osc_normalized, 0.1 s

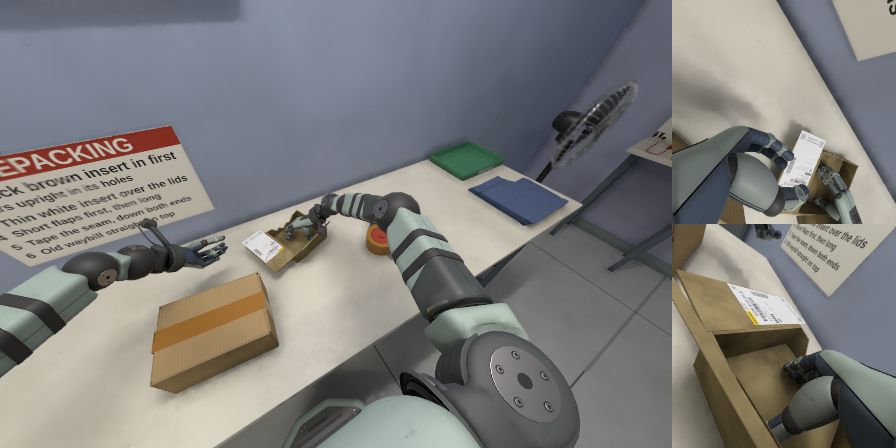R 647 -186 14, -9 19 -98, 72 69 7, 81, tips 10 -11 101, 18 88 105, 2 89 105, -10 90 102. L 635 44 152, 27 -95 -14, -23 -21 95, 30, tips 13 -18 104, 20 -61 105, 5 -61 105, -8 -34 55. Base. Head -30 46. Camera 125 -39 648, 60 -34 -72, -49 -87 0

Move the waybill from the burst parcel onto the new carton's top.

[-0.032, 0.003, -0.001, -0.001, 0.001, 0.029, -1.00, 0.007, -0.001, 0.001, 0.000, 0.000, 0.000, 0.000, 0.000, 0.000, 0.000, 0.000, 0.000, 0.000, 0.000, 0.000, 0.000, 0.000, 0.000, 0.24, 0.000, 0.000, 0.000, 0.000, 0.000, 0.000, 0.000, 0.000, 0.000, 0.000, 0.000, 0.000, 0.000, 0.000, 0.000, 0.000, 0.000]
